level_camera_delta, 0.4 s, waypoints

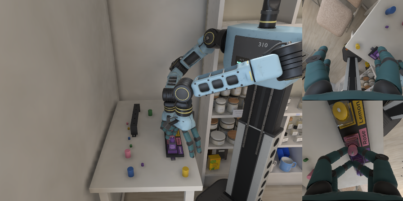R 76 650 885, 1 100 0, 96 -1 -28, 16, tips 19 -16 130, 19 16 130, -19 6 127, -19 -6 127. L 99 499 606, 0 100 0, -59 0 81, 112, tips 19 66 131, 19 -66 131, -19 -66 131, -19 66 131. Base. Camera 741, -2 46 89, 100 4 0

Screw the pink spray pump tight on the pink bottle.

R496500502501531500505t500497500i500503500m500503500r500497500 L500500500500500500500 B500500500
